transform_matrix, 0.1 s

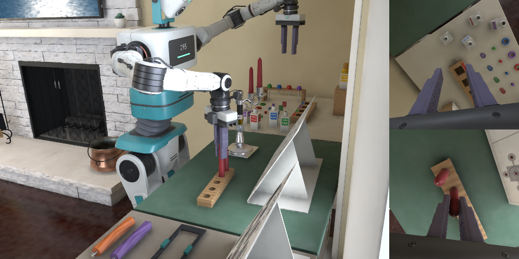R 370 -168 893, 0 0 -100, 86 -50 0, 17. L 441 480 1158, 0 0 -100, -92 39 0, 44. Base. Camera 857 -1291 1426, -44 83 -34, 89 45 -5
right matrix: 0.502 0.865 -0.004 0.370 0.865 -0.502 -0.001 -0.168 -0.003 -0.002 -1.000 0.893; gripper: 0.017
left matrix: -0.394 -0.919 -0.002 0.441 -0.919 0.394 0.000 0.480 0.001 0.002 -1.000 1.158; gripper: 0.044
base: 0.000 0.000 0.000

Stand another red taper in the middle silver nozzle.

right matrix: 0.501 0.865 -0.006 0.364 0.865 -0.501 -0.003 -0.167 -0.005 -0.004 -1.000 0.924; gripper: 0.012
left matrix: -0.394 -0.919 -0.001 0.441 -0.919 0.394 0.000 0.480 0.001 0.001 -1.000 1.158
